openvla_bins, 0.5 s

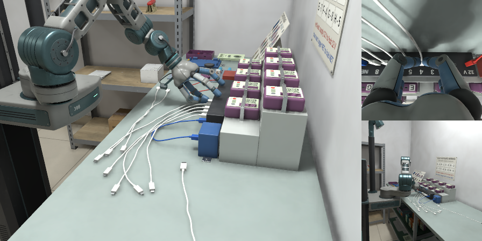R 94 -84 1142, 69 71 16, 65 -70 30, 79, tips 0 -15 157, 15 0 158, 0 83 157, -87 0 158. Base. Camera 1276, -1 -90 -44

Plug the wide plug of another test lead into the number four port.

122 128 131 128 128 128 98 128 129 128 128 128 128 128 128 128 128 128 128 128 128 128
